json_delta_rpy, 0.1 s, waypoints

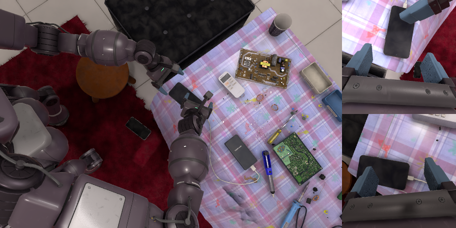R 758 -286 70, 57 36 -74, 52 -85 -1, 90. L 720 -156 79, 18 -69 -70, -97 -26 0, 94. Camera 563 -362 1058, 8 10 -99, 80 -59 0

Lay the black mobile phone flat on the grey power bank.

{"right": {"position": {"x": 0.1, "y": 5.7, "z": 0.0}, "rotation": {"roll": 0.1, "pitch": -0.6, "yaw": -14.2}}, "left": {"position": {"x": -15.3, "y": 68.3, "z": 30.9}, "rotation": {"roll": 0.0, "pitch": 0.0, "yaw": -1.9}}}
